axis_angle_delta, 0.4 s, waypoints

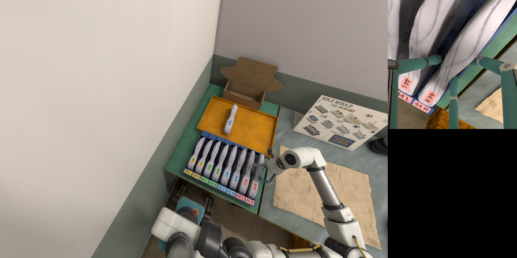R 475 -288 78, -15 11 -98, 4 -99 -11, 34, tips 0 -28 199, 17 13 198, -17 13 198. Base. Camera 226 16 904, 40 19 -90, 41 -91 -1

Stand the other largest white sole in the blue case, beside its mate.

position: 0.0 -0.4 0.4; gripper: 6.0; thumb: 0.0 -0.8 0.1; index: 1.4 0.5 0.2; middle: -1.4 0.5 0.2
base: 0.0 0.1 0.0
